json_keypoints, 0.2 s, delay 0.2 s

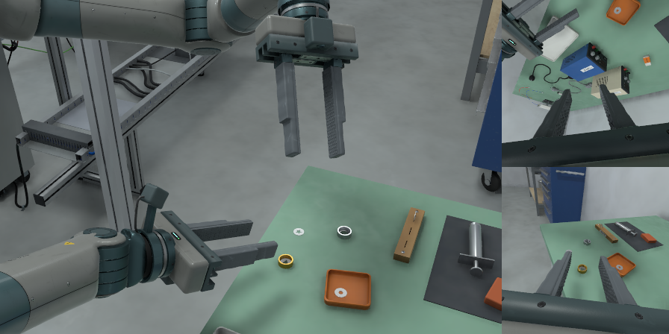R 563 331 89, 31 88 -36, 94 -33 0, 50. L 645 345 278, 45 -57 -69, 60 76 -24, 52. Camera 931 -216 691, -46 67 -58, 83 56 -1
{"right": {"points": [526.2, 225.0, 133.1, 529.5, 342.1, 89.4, 596.1, 319.0, 89.3]}, "left": {"points": [591.3, 413.7, 360.3, 666.5, 372.6, 268.9, 623.4, 317.9, 286.2]}}

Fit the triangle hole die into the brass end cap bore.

{"done": true}
